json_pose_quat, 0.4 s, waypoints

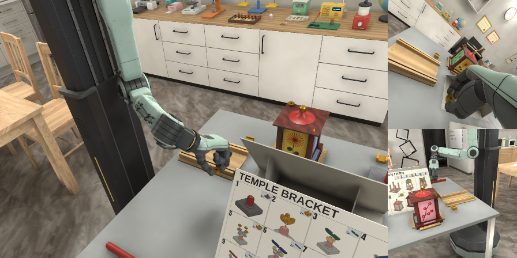R 391 -46 151, 15 -1 -99, 37 93 5, 17, tips 20 38 148, 30 75 150, 8 73 149, -13 51 67. Base. Camera 744 -626 824, -47 65 -60, 85 51 -11
{"arm": {"position": [0.391, -0.046, 0.151], "rotation": [0.075, 0.192, 0.979, 0.009], "gripper": 0.017, "thumb": [0.020, 0.038, 0.148], "index": [0.030, 0.075, 0.150], "middle": [0.008, 0.073, 0.149], "ring": [-0.013, 0.051, 0.067]}, "base": [0.000, 0.000, 0.000]}

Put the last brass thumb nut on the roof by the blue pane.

{"arm": {"position": [0.400, 0.042, 0.203], "rotation": [0.132, -0.025, 0.990, 0.030], "gripper": 0.003, "thumb": [0.021, 0.049, 0.145], "index": [0.030, 0.069, 0.148], "middle": [0.008, 0.069, 0.148], "ring": [-0.013, 0.051, 0.068]}}
